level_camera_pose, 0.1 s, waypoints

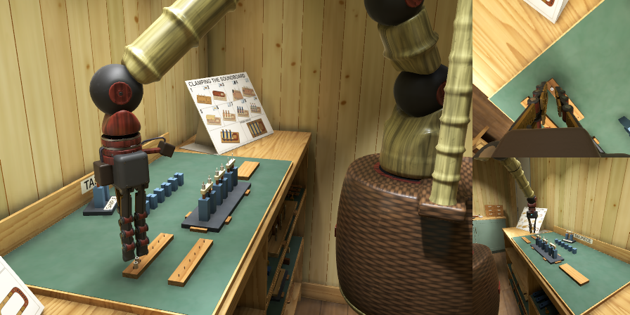R -189 368 674, 1 100 1, -62 0 79, 16. Camera 444, 0 29 96, 100 0 0
R453592418501600501438500579016

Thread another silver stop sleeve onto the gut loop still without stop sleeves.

R453595418500600499432500574016
